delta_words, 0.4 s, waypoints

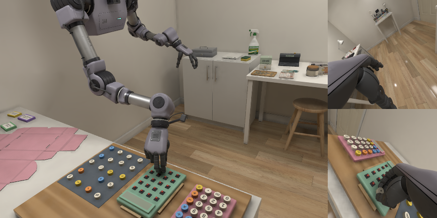R -44 532 664, 0 100 -1, -22 -1 -97, 12, tips 16 32 124, 22 61 125, 5 59 124, -12 43 56, -28 40 51. L 112 386 1453, 0 100 0, -92 0 40, 96, tips 15 12 123, 26 -105 124, 5 -106 125, -16 -106 122, -40 -102 103. Base. Camera 588, -3 42 91, 100 8 0

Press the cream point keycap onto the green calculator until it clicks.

R left 1 down 3 cw 18 close 12t502529488i499483494m500488494r500500500l500499501 L right 0 B500500500
